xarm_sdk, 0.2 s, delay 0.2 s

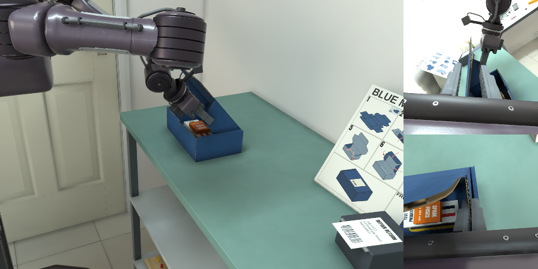R 535 -106 980, 72 -1 -70, -4 -100 -3, 2. L 516 113 1082, 0 -100 0, -77 0 -64, 28. Base. Camera 70 -1030 1470, 39 80 -46, 91 -42 4
right.set_servo_cartesian([535.3, -106.1, 980.4, -177.7, -45.8, -3.9])
right.set_gripper_position(17)
left.set_servo_cartesian([516.1, 113.1, 1082.5, -89.9, -50.2, 179.7])
left.set_gripper_position(218)
base.move(0.0, 0.0, 0.0)

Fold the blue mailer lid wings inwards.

right.set_servo_cartesian([535.4, -106.4, 979.8, -177.7, -45.7, -4.1])
right.set_gripper_position(3)
left.set_servo_cartesian([516.5, 98.6, 1082.2, -89.9, -50.3, 179.9])
base.move(0.1, -0.1, 0.0)
